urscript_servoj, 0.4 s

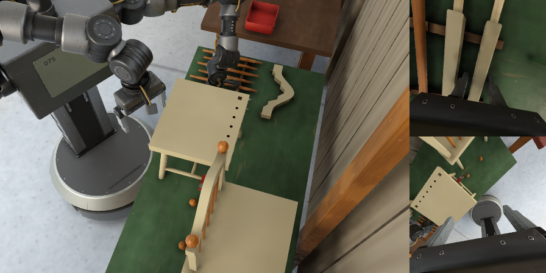R joints 155 -11 -134 90 -25 63 -157, 456 30 534, 0 0 -100, 0 -100 0, 110. L joints 67 74 -118 116 -45 -25 -26, 284 464 17, 0 0 -100, 53 -85 0, 40. Torso joints 556. Base. Camera 981 -229 1375, -38 34 -86, 66 75 1
servoj([2.6992, -0.1860, -2.3336, 1.5629, -0.4424, 1.1008, -2.7353]) # right
rq_move(0) # right
servoj([1.1670, 1.2919, -2.0525, 2.0168, -0.7802, -0.4400, -0.4464]) # left
rq_move(162) # left
set_torso([0.556])
set_base([0.000, 0.000, 0.0000])

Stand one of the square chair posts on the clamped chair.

servoj([1.1693, 1.2925, -2.0515, 2.0183, -0.7841, -0.4388, -0.4446]) # left
rq_move(254) # left
set_base([0.000, 0.000, -0.0001])
